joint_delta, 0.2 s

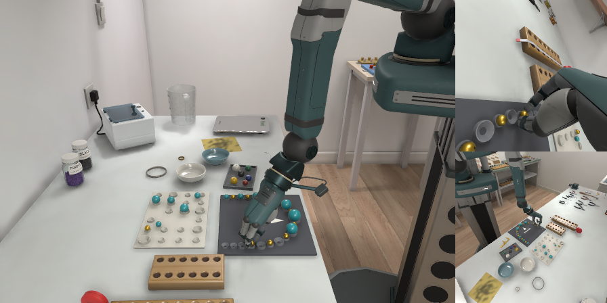R joints -54 65 111 -38 -20, 358 414 27, 22 -4 -97, 35 94 4, 4, tips 15 33 124, 16 60 126, 6 44 68. Torso joints 769. Camera 172 1036 570, 33 -83 -44, -93 -36 -1

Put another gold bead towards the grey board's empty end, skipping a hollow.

R500500500500500506t500497500i500504500m500500500
